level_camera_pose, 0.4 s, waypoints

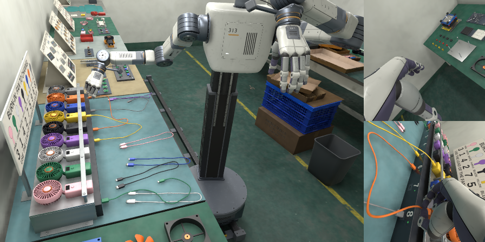R -436 695 1272, -38 91 -17, 15 -12 -98, 0, tips 17 37 107, 20 49 107, 7 45 64, -10 43 56, -22 41 51. L 277 293 691, 0 100 0, -4 0 100, 96, tips 15 12 123, 21 -106 124, 4 -106 125, -13 -107 122, -28 -104 102. Base. Camera 791, 3 54 84, 100 -5 0
R391674568462591483515488402000t500500500i500500500m500500500r500500500l500500500 L569573423500600500496500600096t500500500i500500500m500500500r500500500l500500500 B500500500

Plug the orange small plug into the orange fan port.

R391674568461591486509488401000t502506497i501495497m500500499r499500500
